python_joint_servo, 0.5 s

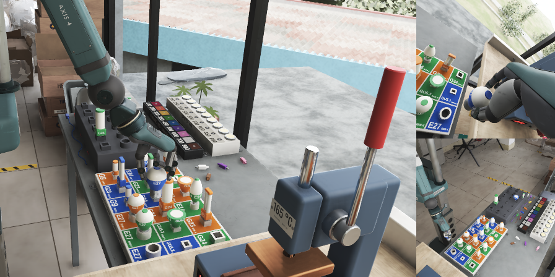R joints -72 32 123 -13 0, 199 487 278, 0 0 -100, 30 95 0, 27, tips 15 17 124, 15 74 125, 6 44 63. Torso joints 937. Base. Camera 1010 195 787, -81 41 -42, 41 91 10
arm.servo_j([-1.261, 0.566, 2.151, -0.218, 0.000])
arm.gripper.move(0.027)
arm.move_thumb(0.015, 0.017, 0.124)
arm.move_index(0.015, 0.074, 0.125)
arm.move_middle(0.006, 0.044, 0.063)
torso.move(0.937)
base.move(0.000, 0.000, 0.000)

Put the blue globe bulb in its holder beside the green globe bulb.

arm.servo_j([-1.268, 0.673, 2.124, -0.297, 0.002])
arm.gripper.move(0.012)
arm.move_thumb(0.016, 0.032, 0.121)
arm.move_index(0.017, 0.060, 0.122)
